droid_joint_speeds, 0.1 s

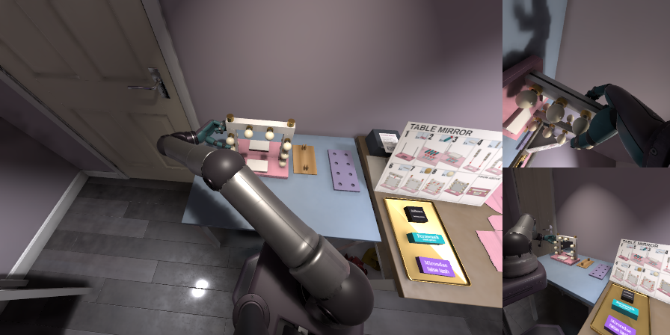R joints -69 73 3 44 103 -102 -142, 446 447 170, 26 -94 -21, 97 26 1, 84, tips 15 -3 125, 24 96 126, 6 96 125, -10 40 66, -21 39 60. Torso joints 634. Base. Camera 6 182 745, 49 19 -85, 36 -93 0

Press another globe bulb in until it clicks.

[0.00, 0.00, 0.00, 0.00, 0.00, 0.00, 0.00, 0.19, 0.000, 0.014, -0.001, 0.000, -0.012, 0.000, 0.000, -0.016, 0.000, 0.000, 0.000, 0.000, 0.000, 0.000, 0.000, 0.000, 0.000, 0.000, 0.00]
